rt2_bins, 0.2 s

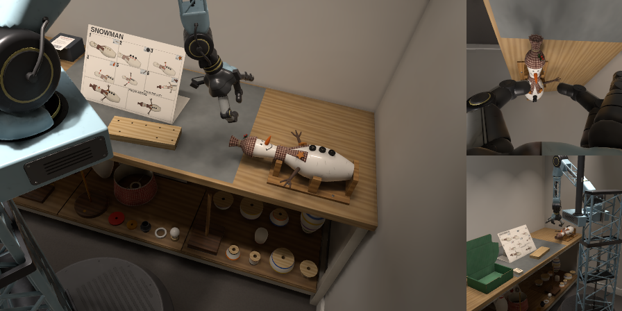R 657 64 238, 43 -23 -87, 73 66 19, 47, tips 0 -37 158, 30 125 157, 0 34 160, -30 124 157. Base. Camera 23 -619 961, 48 51 -71, 79 -61 10

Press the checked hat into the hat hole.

0 128 128 143 135 127 130 175 128 128 128 128 128 128 128 128 128 128 128 128 128 128 128
